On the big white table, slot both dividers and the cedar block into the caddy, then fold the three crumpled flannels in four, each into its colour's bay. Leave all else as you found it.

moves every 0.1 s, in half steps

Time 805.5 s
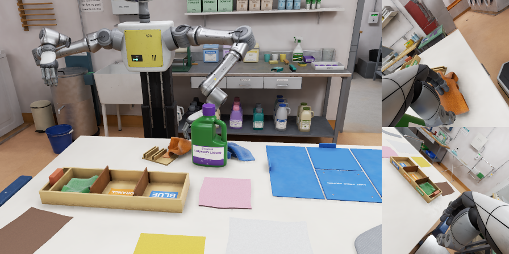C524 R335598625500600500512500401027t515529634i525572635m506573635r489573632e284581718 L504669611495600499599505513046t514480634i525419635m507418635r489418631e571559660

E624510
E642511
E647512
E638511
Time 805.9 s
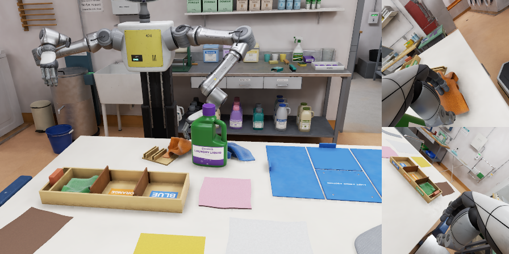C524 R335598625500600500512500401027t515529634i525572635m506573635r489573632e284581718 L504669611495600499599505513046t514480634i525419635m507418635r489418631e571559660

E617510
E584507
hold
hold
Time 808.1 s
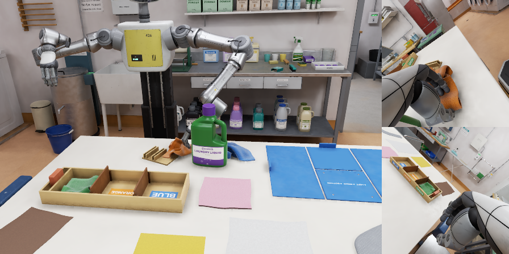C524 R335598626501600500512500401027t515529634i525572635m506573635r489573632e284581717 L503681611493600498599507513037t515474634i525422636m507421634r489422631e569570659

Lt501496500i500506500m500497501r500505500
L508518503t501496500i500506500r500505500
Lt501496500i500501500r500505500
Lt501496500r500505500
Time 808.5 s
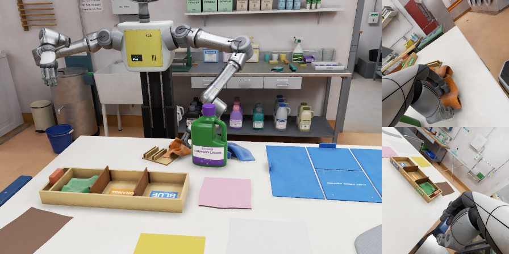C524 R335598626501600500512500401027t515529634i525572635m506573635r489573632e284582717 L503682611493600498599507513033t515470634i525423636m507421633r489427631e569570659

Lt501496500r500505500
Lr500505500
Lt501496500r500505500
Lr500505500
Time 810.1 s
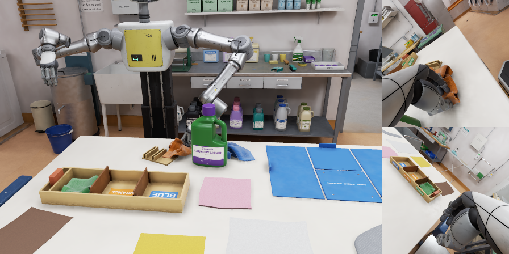C524 R335598626501600500512500401027t515529634i525572635m506573635r489573632e284581717 L503682611493600498599507513020t517457635i525422636m507420633r489448631e569570659

Lt501495500
Lt501494500
Lt500495498i500504499m499498502r500484501
Lt501488495i499509498m499501501r500478500
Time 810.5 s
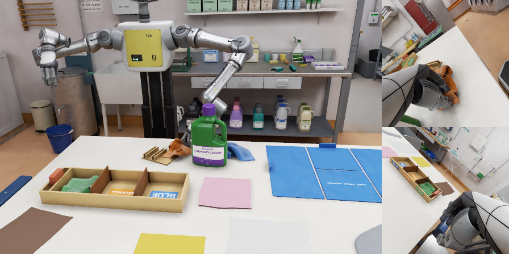C524 R335598626501600500512500401027t515529634i525572635m506573635r489573632e284581717 L503682611493600498599507513015t518452635i525422635m507420633r489441632e569570659

Lt502481491i499514497m499504501r500481500
Lt502481492i499515497m500505501
Lt501486493
Lt501487494
Lt501488494
Lt501488494
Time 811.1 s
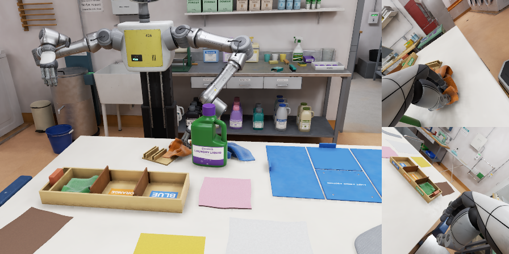C524 R335598626501600500512500401027t515529634i525572635m506573635r489573632e284581717 L503682611493600498599507513006t520444632i525424635m507421633r489428631e569570659

Lt501488494
Rt500498500i500502500m500502500r500502500 L508514503t501488494
R504502501500502497500 L508502503t501488494e491484486
R503506502499504494500 L505482504t501488494e494470488
R502510504497506490500 L500448503t501487494e501448496
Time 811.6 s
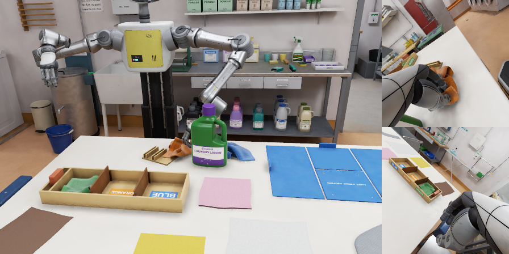C524 R335599625503600500511499401031t515527634i525574635m506575635r489575632e284583718 L504679611494600499599506514005t520445632i525426635m507423634r489427631e569568658

R501514508495508486500 L493414502501498496500t501487494
R500518513494510481500 L483394502t501487494
R496522515494512481500 L475386504501496498500t501487494
R496524512494512481500 L468388503500494500500t501487494e498426509
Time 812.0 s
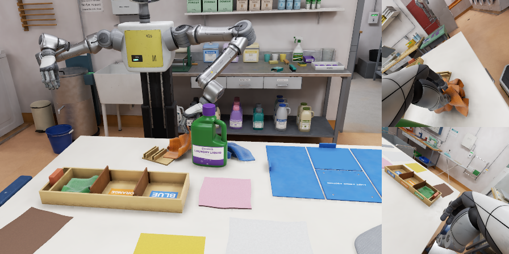C524 R336602627514599496504495400031t515527634i525574635m506575635r489575632e285588724 L501661611495600499599505515004t520445632i525426635m507423634r489427631e571552661

R498524509496512479500 L462390501500494500500t501487494e496428509
R501524508496512479500 L458392499503494500500t501487494e494434508
R501526508494512481500 L460394500503494500500t501487494e494442511
R500524510494512481500 L459394502500494500500t501487494e495446514
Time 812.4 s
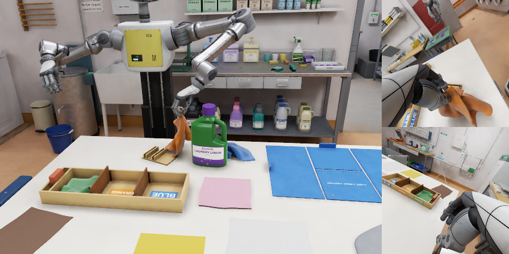C524 R336608628529595490493492401031t515527634i525574635m506575635r489575632e287597731 L492635610496600499598504520004t520445632i525426635m507423634r489427631e570537664

R502526511496512479500 L459394504500494500500t501487494e493454512
R502524511494514478500 L453396502501494498500t501487494
R502524511493514480500 L447404500501492498500t501487494
R500526510494514478500 L433416500500492500500t501487494i498512497
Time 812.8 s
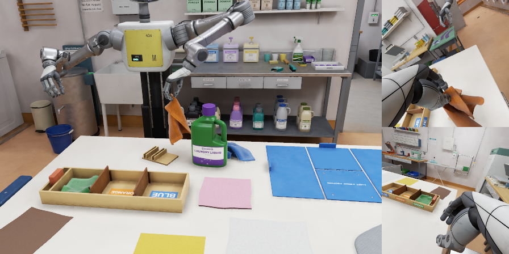C524 R337612629541590484484490402031t515527634i525574635m506575635r489575632e291607739 L483617610497600499597503525004t520445632i525426635m507423634r489427631e569528666

R500528510494512478500 L417430500500492500500t501487494e463464470
R500530510494514478500 L403446500500490500500t501487494e448464453
R502530511494514478500 L396460499500490500500t501487494e438470443
R502528511495514476500 L390472500500490500500t501487493
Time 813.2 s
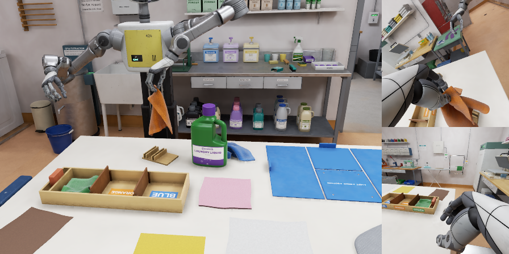C524 R337618631554580474471489405031t515527634i525574635m506575635r489575632e298618746 L461604610498600499595502532004t520445632i525426635m507423634r489427631e559521658

R502526511494512478500 L389478501500490500500t501487493r500501500
R502528511494514478500 L387482500500488500500t501487494
R504528511494514478500 L388482499502488501500t501487494
R504526511494512478500 L388482499500488503500t501486494e413502440
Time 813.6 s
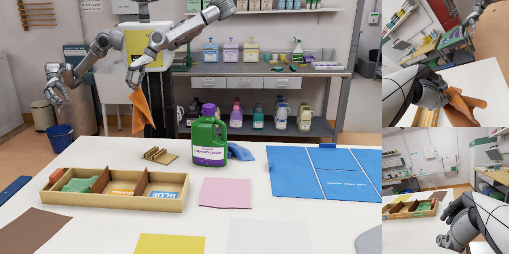C524 R338623632562571467462491408031t515527634i525574635m506575635r489575632e307627753 L441601609499600500592501538004t519445632i525426635m507423634r489428631e544520645

R504526511494512478500 L387480500499490502500t501486494
R503526512494514478500 L388480499498490499500t501487493
R503528512494514478500 L388480499500490500500t501487493i499513497m499502499
R503526510494514478500 L388482499499488502500t501486493
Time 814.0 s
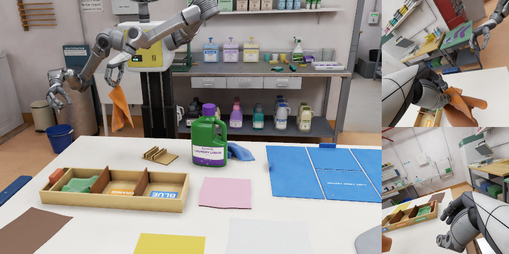C524 R338628634569559458452494413031t515527634i525574635m506575635r489575632e317635760 L417597609500600500589500545004t519445632i525426635m507423634r489428631e524518635

R504528511494512478500 L390482500499488502500t501486494e393498469
R506526509496512479500 L396482499500490500500t501486494i498512497e393492479
R506524509494512481500 L403482500500492500500t501486494e401496486
R504516508495510486500 L427486500499492502500t501486494e424502491
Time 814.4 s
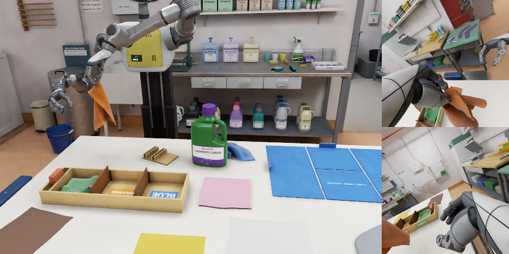C524 R339634635573545449443499418031t515527634i525574635m506575635r489575632e328641765 L393593608501600500586499552004t520445632i526426635m506424634r489428631e502517630

R505510506497506490500 L453490500499494502500t501486494m500502500e451500496
R505504504 L480494500t501486493
Lt501486493
Lt501486493m500503499r500501500
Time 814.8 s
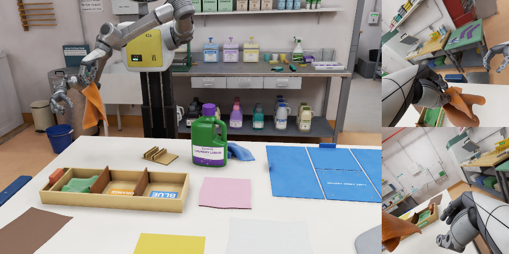C524 R339635635573542447441500419031t515527634i525574635m506575635r489575632e331643766 L388593608500600500585500553004t520444632i526426636m506424634r489428631e496517630

Lt501486493
Lt501486493
Lt501486493
R503496502 Lt501486494
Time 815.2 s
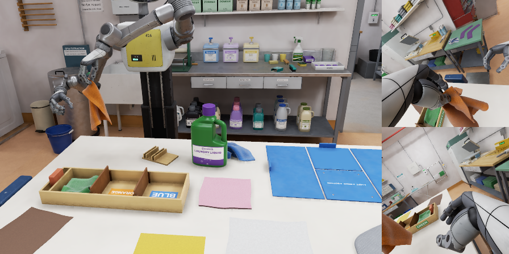C524 R339635635573542447442500419031t515527634i525574635m506575635r489575632e331643766 L388593608500600500585500553003t520444632i526426636m506424634r489429631e496517630

L505498504t501486494
Lt501486494
Lt501486493
R503498502 Lt501486493i498514496
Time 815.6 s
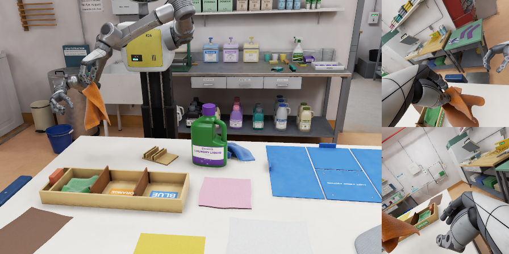C524 R339635635573542447442500419031t515527634i525574635m506575635r489575632e331643766 L388593608500600500585500553003t520444632i526426636m506424634r489429631e496517630

Lt501486493
Lt501486493
Lt501486493
Lt501485493 E498500
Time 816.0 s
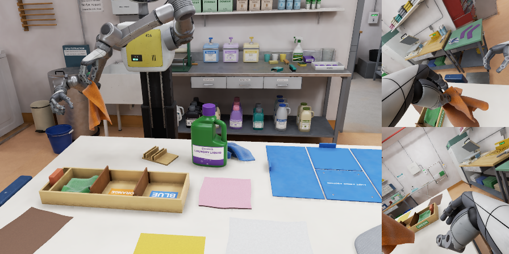C524 R339635636573542447442500419031t515527634i525574635m506575635r489575632e331643766 L388593608500600500585500553003t520444632i526426636m506424634r489429631e496517630

Lt501485494 E482498
Lt501485494 E454496
Lt501486493 E419493
Lt501486493 E387490
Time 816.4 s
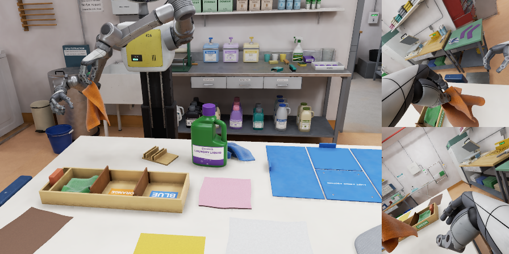C524 R339635636573542447442500419031t515527634i525574635m506575635r489575632e331643766 L388593608500600500585500553003t520444632i526425636m506424634r489429631e496517630

Lt501486493 E363488
Lt501486493 E351486
Lt501486493 E352487
Lt501486493 E365488
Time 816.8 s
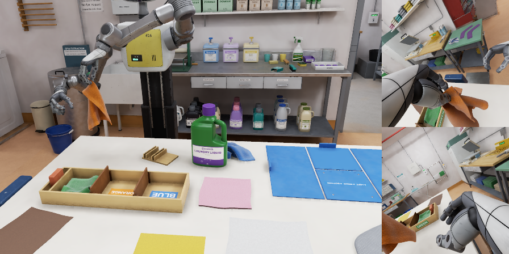C524 R339635636573542447442500419031t515527634i525574635m506575635r489575632e331643766 L388593608500600500585500553003t520444632i526426636m506424634r489429631e496517630

Lt501485493 E389490
Lt501485493 E424493
Lt501485493
Lt501485493
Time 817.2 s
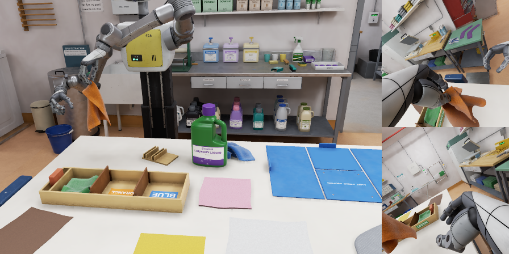C524 R339635636573542447442500419031t515527634i525574635m506575635r489575632e331643766 L388593608500600500585500553003t520444632i526426636m506424634r489429631e496517630

Lt501485493
Lt501485493
Lt501485493
Lt501485493
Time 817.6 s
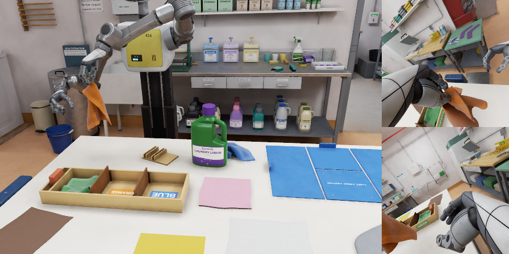C524 R339635636573542447442500419031t515527634i525574635m506575635r489575632e331643766 L388593608500600500585500553003t520444632i526426636m506424634r489429631e496517630

Lt501486493
Lt501486493
Lt501485493
Re527520483 Lt501485493
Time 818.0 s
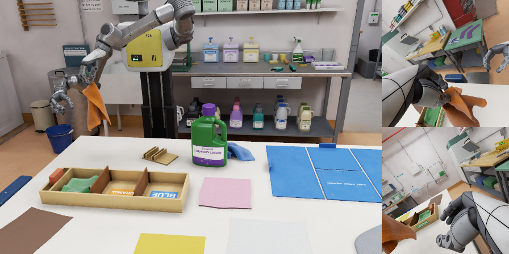C524 R339635636573542447442500419031t515527634i525574635m506575635r489575632e331643766 L388593608500600500585500553003t520444632i526426636m506424634r489429631e496517630

Re556538470 Lt501485493
R503496501e573546458 Lt501485493
Re575542453 Lt501485493
Re575540446 Lt501485493
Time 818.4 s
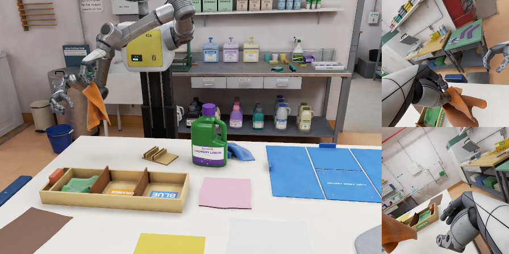C524 R339635635573542447441500419031t515527634i525574635m506575635r489575632e345651759 L388593608500600500585500553003t520444632i526426636m506424634r489429631e496517630

Re565530451 Lt501486493
Lt501486493
Lt501485493
Lt501485493
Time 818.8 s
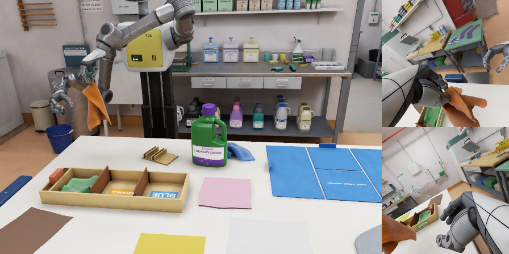C524 R339635635573542447441500419031t515527634i525574635m506575635r489575632e353655754 L388593608500600500585500553003t520444632i526426636m506424634r489429631e496517630

Lt501485493
Lt501485493
Lt501485493
Lt501485493
Lt501485493
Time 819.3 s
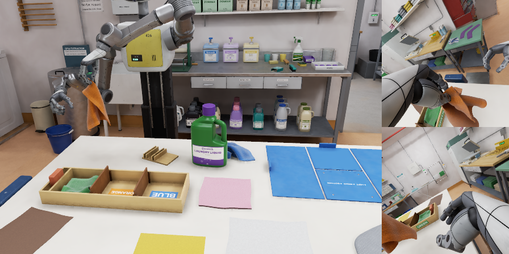C524 R339635636573542447441500419031t515527634i525574635m506575635r489575632e353655754 L388593608500600500585500553003t520444632i526426636m506424634r489429631e496517630

Lt501486493
Lt501486493
Lt501485493
Lt501485493
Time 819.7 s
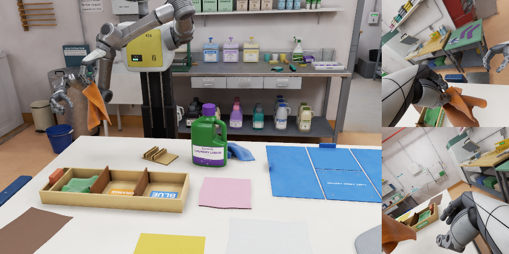C524 R339635636573542447441500419031t515527634i525574635m506575635r489575632e353655754 L388593608500600500585500553003t520444632i526426636m506424634r489429631e496517630

Lt501485493
Lt501485493
Lt501485493
Lt501485493
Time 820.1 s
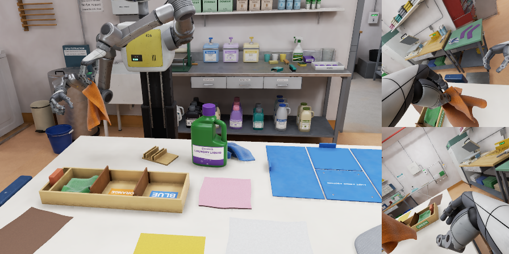C524 R339635636573542447441500419031t515527634i525574635m506575635r489575632e353655754 L388593608500600500585500553003t520444632i526426636m506424634r489429631e496517630

Lt501486493
Lt501486493
Lt501485493
Lt501485493
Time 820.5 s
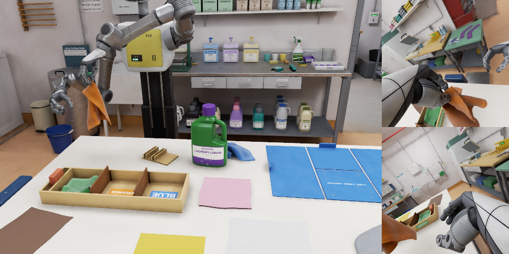C524 R339635636573542447441500419031t515527634i525574635m506575635r489575632e353655754 L388593608500600500585500553003t520444632i526426636m506424634r489429631e496517630

Lt501485493
Lt501485493
Lt501485493
Lt501485493
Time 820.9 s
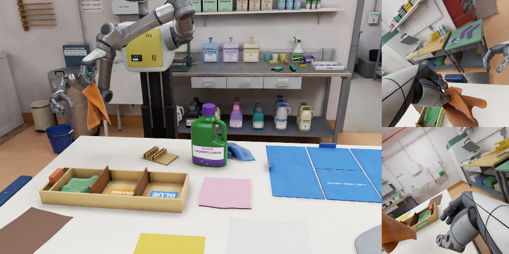C524 R339635636573542447441500419031t515527634i525574635m506575635r489575632e353655754 L388593608500600500585500553003t520444632i526426636m506424634r489429631e496517630

Lt501485493
Lt501486493
Lt501486493
Lt501485493
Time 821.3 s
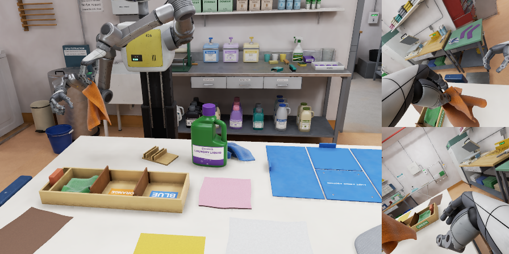C524 R339635636573542447441500419031t515527634i525574635m506575635r489575632e353655754 L388593608500600500585500553003t520444632i526426636m506424634r489429631e496517630

Lt501485493
Lt501485493
Lt501485493
Lt501485493
Lt501485493
Lt501485493
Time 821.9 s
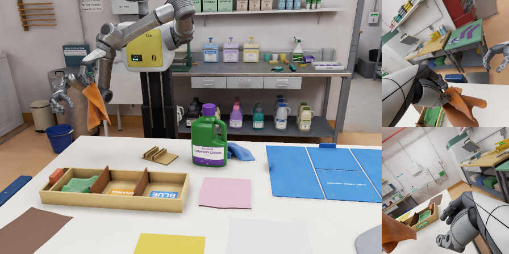C524 R339635636573542447441500419031t515527634i525574635m506575635r489575632e353655754 L388593608500600500585500553003t520444632i526426636m506424634r489429631e496517630

Lt501486493
Lt501486493
Lt501485493
Lt501485493
Lt501485493
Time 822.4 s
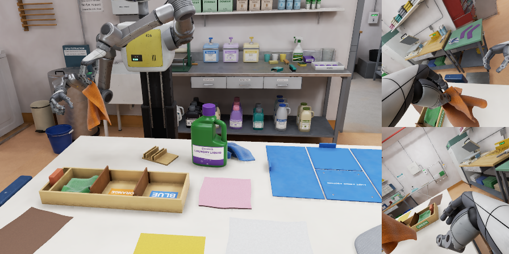C524 R339635636573542447441500419031t515527634i525574635m506575635r489575632e353655754 L388593608500600500585500553003t520444632i526426636m506424634r489429631e496517630

Lt501485493
Lt501485493
Lt501485493
L504496503500506500500t501486493
L504496503500514500500t501486493
L503498501500528500500t501485493
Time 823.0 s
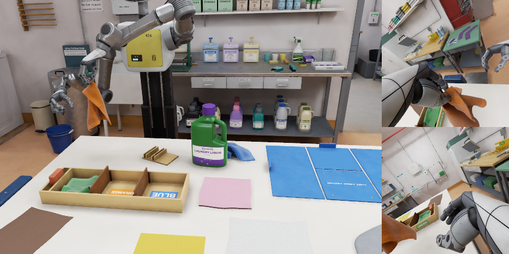C524 R339635636573542447442500419031t515527634i525574635m506575635r489575632e353655754 L388592608500600500587500549003t520444632i526426636m506424634r489429631e496516630

L503498501500540500500t501485493
L504498503500548500500t501485494
L504498503500552500500t501485494
L504498503500556500500t501486493
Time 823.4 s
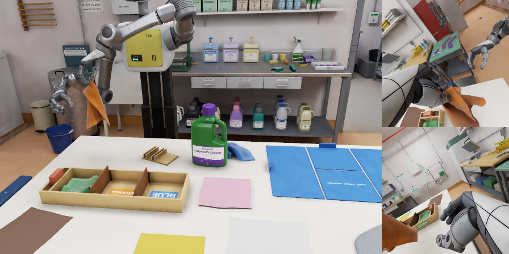C524 R339635636573542447441500419031t515527634i525574635m506575635r489575632e353655754 L389593608501600500598499519003t520443632i525425636m506424634r489429631e497518629

L502498504500556500500t501486493
L502498504501556502500t501486493
L504500503501558502500t501486493
L504498503500558500500t501486493e473562483
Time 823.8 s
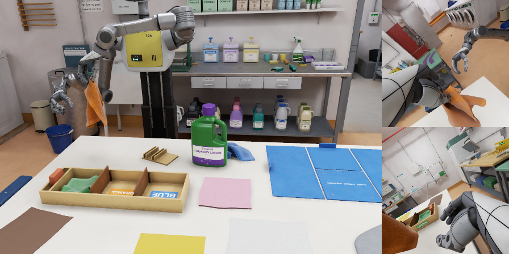C524 R339635635573543447441500419031t515527634i525574635m506575635r489575632e353655754 L388593608500600500598500479003t520443632i525425636m506425634r489429631e496532624

L502498504500556500500t501486493
L502498504497556499500t501486494
L504500503497556499500t501486494e450532495
L503500501497554499500t501486494
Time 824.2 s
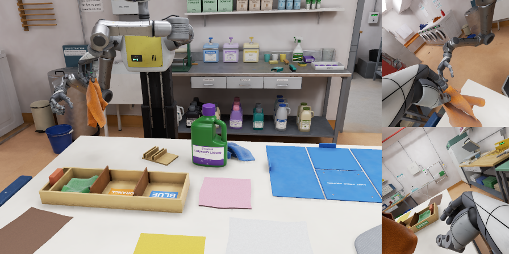C524 R339635636573543447441500419031t515527634i525574635m506575635r489575632e353655754 L388593608499600500582500443002t520443632i525425636m506425634r489429631e489540622

L503498501497550499500t501486493
L504498503496538497500t501486493
L504498503497526499500t501486493
L504498503497514499500t501486494
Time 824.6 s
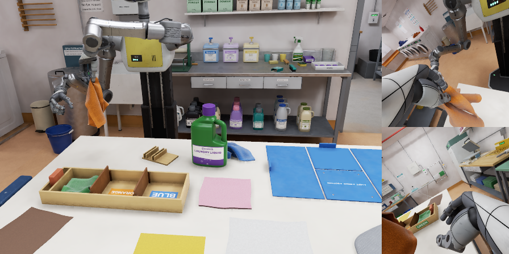C524 R339635635573542447441500419031t515527634i525574635m506575635r489575632e353655754 L388593608499600498563499422002t520443632i525425636m506425634r489429631e481543623

Lt501486494
Lt501486493
Lt501486493
Lt501486493
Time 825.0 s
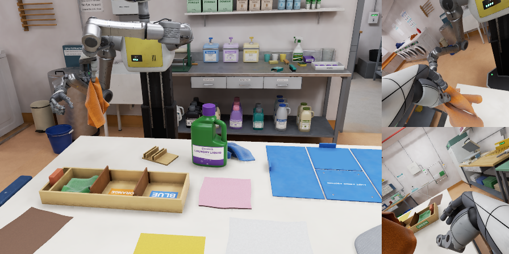C524 R339635636573542447442500419031t515527634i525574635m506575635r489575632e353655754 L388593608500600498561498421002t520443632i525425636m506425634r489429631e480543623

Lt501486493
Lt501486494
L504498503500502500500t501486494
Lt501486493
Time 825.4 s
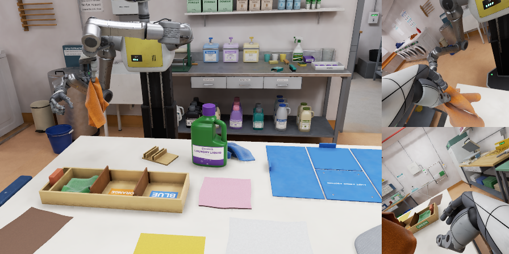C524 R339635636573542447441500419031t515527634i525574635m506575635r489575632e353655754 L388593608500600498561498420002t520443632i525425636m506425634r489429631e480544623

Lt501486493
Lt501486493
Lt501486493
Lt501486494
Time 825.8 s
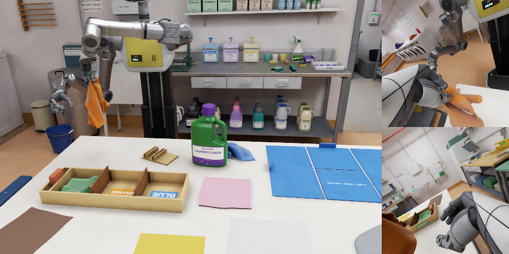C524 R339635636573542447442500419031t515527634i525574635m506575635r489575632e353655754 L388593608500600498560498420002t520443632i525425636m506425634r489429631e480544623

Lt501486494
Lt501486493
Lt501486493
Lt501486493
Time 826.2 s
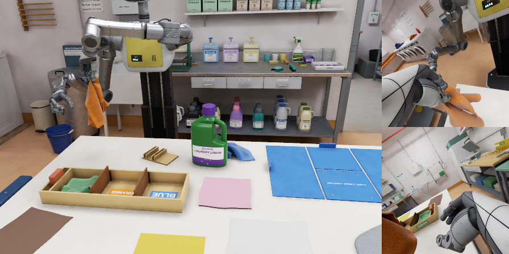C524 R339635636573542447442500419031t515527634i525574635m506575635r489575632e353655754 L388593608500600498560498420002t520443632i525425636m506425634r489429631e480544623

Lt501486493
Lt501486494
Lt501486494
Lt501486493
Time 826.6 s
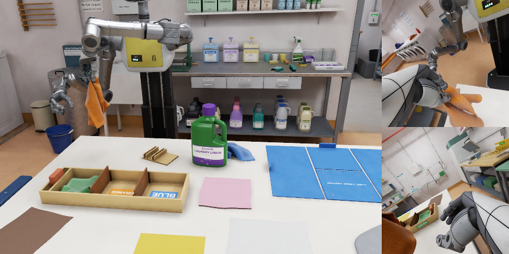C524 R339635636573542447442500419031t515527634i525574635m506575635r489575632e353655754 L388593608500600498560498420002t520443632i525425636m506425634r489429631e480544623

Lt501486493
Lt501486493
Lt501486493
Lt501486494
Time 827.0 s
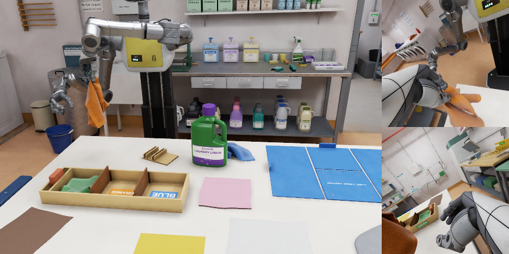C524 R339635636573542447442500419031t515527634i525574635m506575635r489575632e353655754 L388593608500600498560498420002t520443632i525425636m506425634r489429631e480544623

Lt501486494
Lt501486493
Lt501486493
Lt501486493
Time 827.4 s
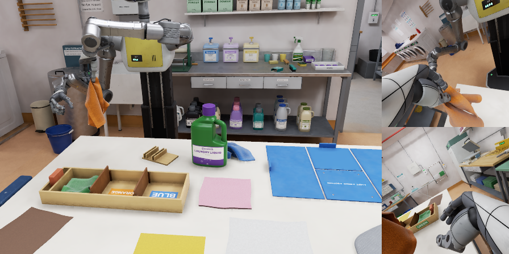C524 R339635636573542447442500419031t515527634i525574635m506575635r489575632e353655754 L388593608500600498560498420002t520443632i525425636m506425634r489429631e480544623

Lt501486493
Lt501486494
Lt501486494
Lt501486493
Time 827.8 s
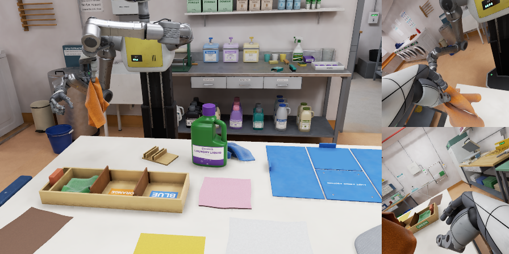C524 R339635636573542447442500419031t515527634i525574635m506575635r489575632e353655754 L388593608500600498560498420002t520443632i525425636m506425634r489429631e480544623

Lt501486493
Lt501486493
Lt501486493
Lt501486494
R504498500t500499500i500501500m500501500r500501499 Lt501486494
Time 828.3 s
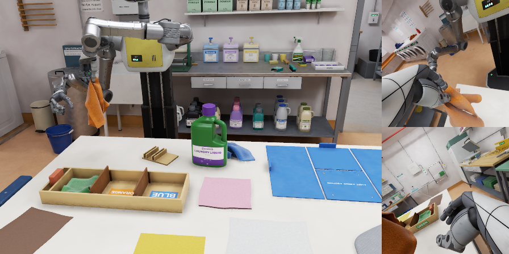C524 R339635636573542447442500419031t515527634i525574635m506575635r489575632e353655754 L388593608500600498560498420002t520443632i525425636m506425634r489429631e480544623

R508498489499494498500 L502498504498506501500t501486493
R511500474499486498500r500501500 L503498505496514500500t501486493
R517504448498474496500t500499500i500501500e453492442 L502498504491524500500t501486493
R524506426499464494500e438486415 L502498504488534499500t501486493
